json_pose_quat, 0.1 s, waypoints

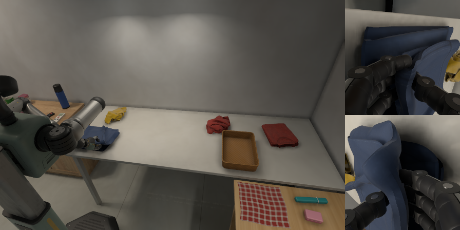R 477 -23 64, 70 4 -71, -71 -5 -70, 7, tips 0 -19 144, 23 2 145, 0 6 146, -23 3 145. L 468 173 67, 71 5 -70, 70 6 71, 6, tips 0 14 144, 23 1 144, 0 -10 147, -23 -3 147. Base. Camera -430 -952 1108, 77 26 -58, 27 -96 -7
{"right": {"position": [0.477, -0.023, 0.064], "rotation": [0.276, -0.676, 0.630, -0.262], "gripper": 0.007, "thumb": [0.000, -0.019, 0.144], "index": [0.023, 0.002, 0.145], "middle": [0.000, 0.006, 0.146], "ring": [-0.023, 0.003, 0.145]}, "left": {"position": [0.468, 0.173, 0.067], "rotation": [0.265, 0.627, 0.677, 0.281], "gripper": 0.006, "thumb": [0.000, 0.014, 0.144], "index": [0.023, 0.001, 0.144], "middle": [0.000, -0.010, 0.147], "ring": [-0.023, -0.003, 0.147]}, "base": [0.000, 0.000, 0.000]}

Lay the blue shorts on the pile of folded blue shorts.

{"right": {"position": [0.476, -0.026, 0.064], "rotation": [0.273, -0.676, 0.634, -0.260], "gripper": 0.017, "thumb": [0.000, -0.022, 0.144], "index": [0.023, 0.018, 0.146], "middle": [0.000, 0.020, 0.147], "ring": [-0.023, 0.018, 0.146]}, "left": {"position": [0.468, 0.175, 0.067], "rotation": [0.262, 0.626, 0.681, 0.275], "gripper": 0.015, "thumb": [0.000, 0.020, 0.144], "index": [0.023, -0.017, 0.146], "middle": [0.000, -0.019, 0.146], "ring": [-0.023, -0.018, 0.147]}, "base": [0.000, 0.001, 0.000]}
